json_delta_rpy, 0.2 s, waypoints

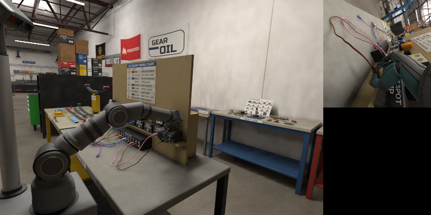R 624 70 1034, 31 11 -95, -8 99 9, 4, tips 15 26 90, 16 49 91, 6 38 52. Base. Camera -11 -659 1383, 63 76 -15, 77 -64 4

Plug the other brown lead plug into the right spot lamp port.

{"arm": {"position": {"x": 6.4, "y": 0.1, "z": -0.5}, "rotation": {"roll": 0.0, "pitch": -0.3, "yaw": -0.8}, "grip": 0.00, "thumb": {"thumb_x": 0.7, "thumb_y": 5.4, "thumb_z": -2.1}, "index": {"index_x": 0.8, "index_y": -5.3, "index_z": -3.0}, "middle": {"middle_x": 0.0, "middle_y": -1.0, "middle_z": 0.8}}, "base": {"forward": 0.0, "left": -0.6, "turn_left": 0.0}}
